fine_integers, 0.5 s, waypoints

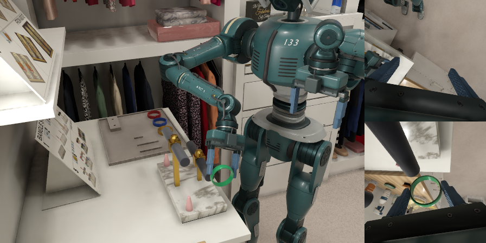R 467 93 142, 53 37 -76, -83 42 -37, 70. L 308 267 338, 0 0 -100, 0 100 0, 110. Base. Camera 1034 617 710, -56 -69 -46, -77 64 -4
46683,9255,14217,-13942,19997,71,6972,30814,26671,33780,-25,31412,-1,11000,0,0,0

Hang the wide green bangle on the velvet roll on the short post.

48679,7354,11595,-14415,18784,-1241,5973,30820,26665,33800,-19,31405,0,11000,-41,-16,-1
